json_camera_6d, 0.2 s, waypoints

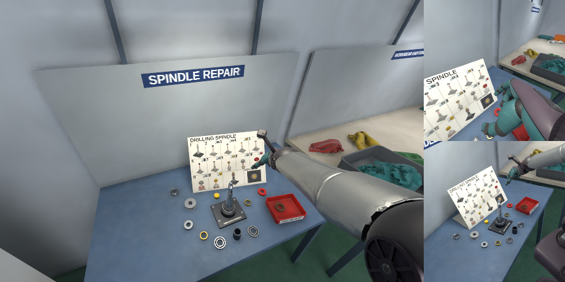R 197 85 690, -39 42 82, 73 -40 56, 45, tips 15 5 125, 15 88 126, 6 43 74, -10 41 66, -22 39 59. Base. Camera 765, 0 -81 -58
{"arm": {"position": [0.197, 0.085, 0.690], "rotation": [-0.560, -0.814, 0.155, 0.730, -0.397, 0.556], "gripper": 0.045, "thumb": [0.015, 0.005, 0.125], "index": [0.015, 0.088, 0.126], "middle": [0.006, 0.043, 0.074], "ring": [-0.010, 0.041, 0.066], "little": [-0.022, 0.039, 0.059]}, "base": [0.000, 0.000, 0.000]}

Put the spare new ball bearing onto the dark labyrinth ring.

{"arm": {"position": [0.156, 0.081, 0.696], "rotation": [-0.531, -0.830, 0.170, 0.760, -0.377, 0.530], "gripper": 0.045, "thumb": [0.015, 0.005, 0.125], "index": [0.015, 0.088, 0.126], "middle": [0.006, 0.044, 0.074], "ring": [-0.010, 0.041, 0.065], "little": [-0.021, 0.039, 0.059]}, "base": [0.000, 0.000, 0.000]}
